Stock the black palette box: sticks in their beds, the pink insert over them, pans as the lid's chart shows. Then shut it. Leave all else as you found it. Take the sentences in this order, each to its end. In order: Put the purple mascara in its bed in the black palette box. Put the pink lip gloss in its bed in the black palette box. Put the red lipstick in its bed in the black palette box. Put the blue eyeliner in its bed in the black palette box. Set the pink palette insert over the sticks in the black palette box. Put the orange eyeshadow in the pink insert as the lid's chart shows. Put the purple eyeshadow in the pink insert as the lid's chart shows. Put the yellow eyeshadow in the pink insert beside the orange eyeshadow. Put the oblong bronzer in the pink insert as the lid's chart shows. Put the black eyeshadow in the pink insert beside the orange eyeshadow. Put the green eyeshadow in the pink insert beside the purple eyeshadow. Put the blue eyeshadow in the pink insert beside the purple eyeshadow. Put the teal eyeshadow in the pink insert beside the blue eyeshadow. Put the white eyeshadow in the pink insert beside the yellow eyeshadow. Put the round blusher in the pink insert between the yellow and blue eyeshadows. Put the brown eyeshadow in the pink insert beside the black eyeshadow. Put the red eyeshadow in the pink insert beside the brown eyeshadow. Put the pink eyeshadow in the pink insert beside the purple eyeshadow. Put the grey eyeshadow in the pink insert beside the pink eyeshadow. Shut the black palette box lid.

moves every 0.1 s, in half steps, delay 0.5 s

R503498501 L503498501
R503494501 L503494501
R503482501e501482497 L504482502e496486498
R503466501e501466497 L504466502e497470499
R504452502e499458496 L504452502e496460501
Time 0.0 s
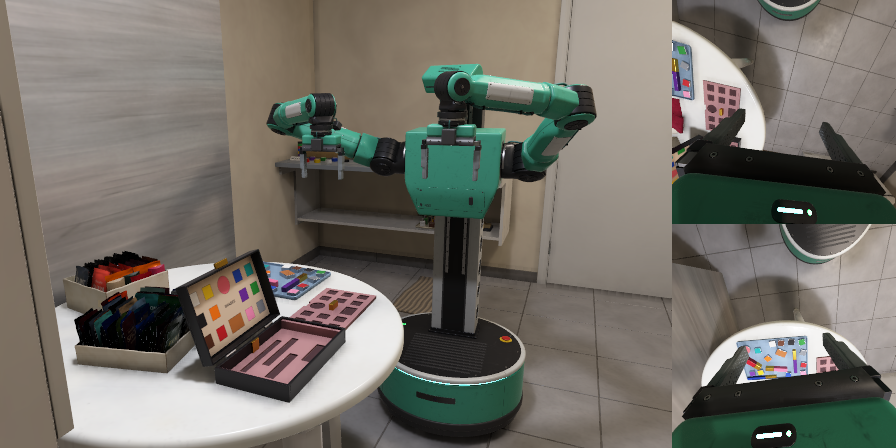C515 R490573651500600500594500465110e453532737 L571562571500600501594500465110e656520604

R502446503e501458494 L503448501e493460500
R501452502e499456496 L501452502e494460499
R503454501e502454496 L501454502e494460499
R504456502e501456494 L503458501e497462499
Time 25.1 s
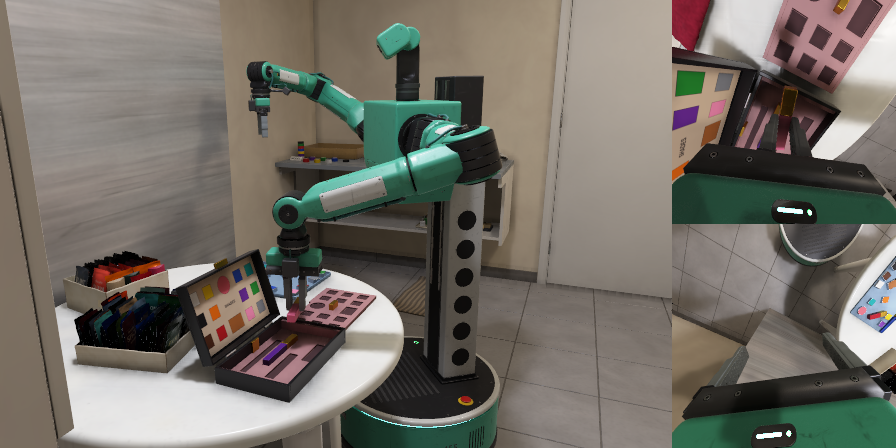C515 R434546725500600500525500403110e482506805 L479622511500600500598500482017e567539507

L495510475
L499506491
L500506500
hold
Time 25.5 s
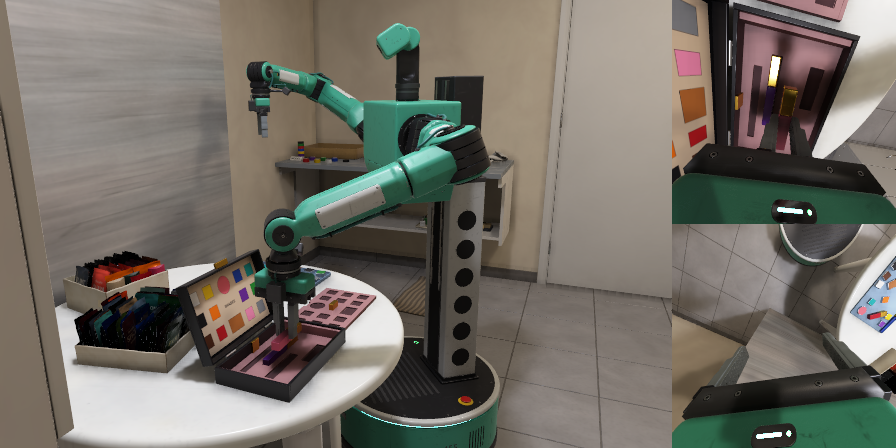C515 R434546725500600500525500403110e482506805 L475627490500600501592500461017e561538507

hold
hold
hold
hold
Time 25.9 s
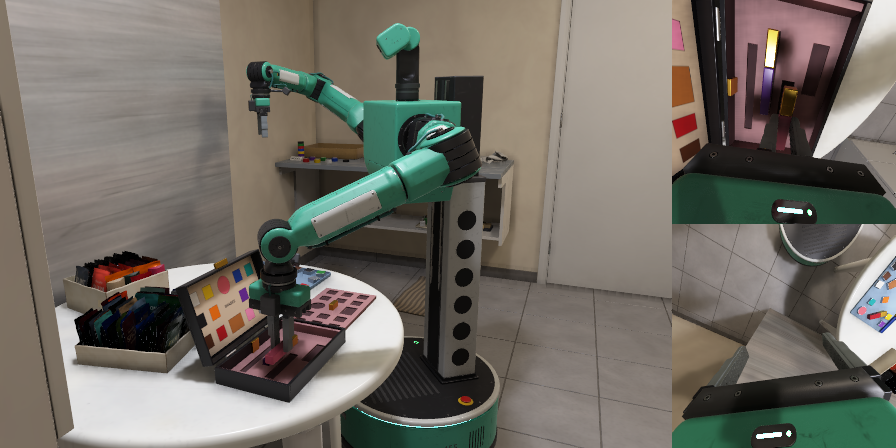C515 R434546725500600500525500403110e482506805 L474630485500600501592500460017e557539508

L501496504
hold
hold
hold
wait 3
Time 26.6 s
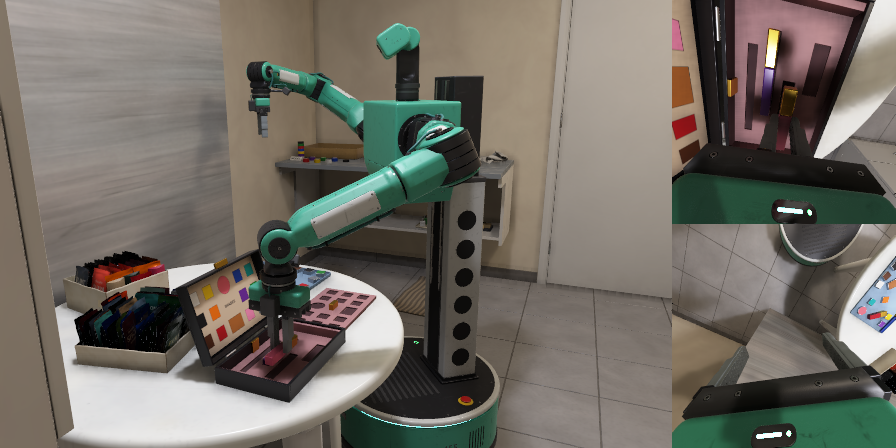C515 R434546725500600500525500403110e482506805 L474630485500600500592500460017e557539508

L501508502
L500520500500502500500
L500524500
L501522502
L501518502
L503514501
L501508502
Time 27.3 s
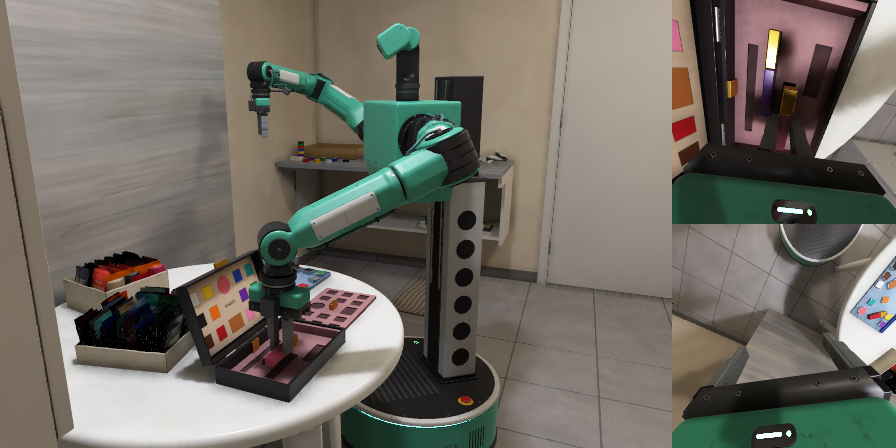C515 R434546725500600500525500403110e482506805 L474632485500600501592500460017e556540508

L501502502
L501500502
hold
hold
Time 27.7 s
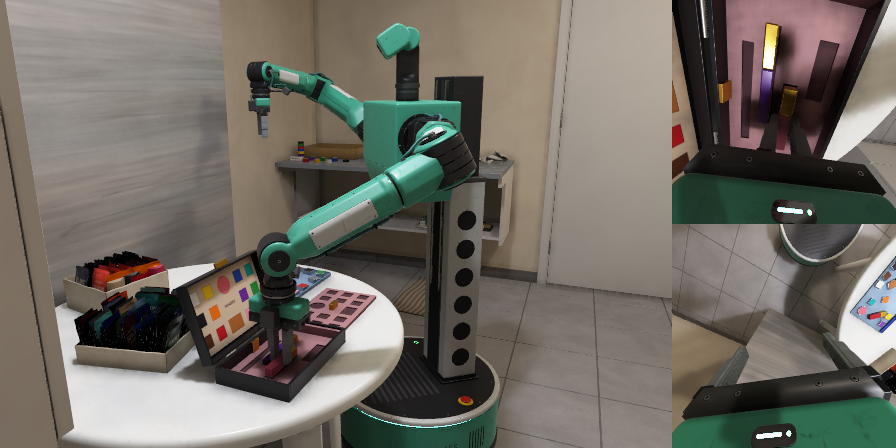C515 R434546725500600500525500403110e482506805 L474637485500600501591500459017e554541508

hold
hold
L501500502498500501510
L501500502498500501505
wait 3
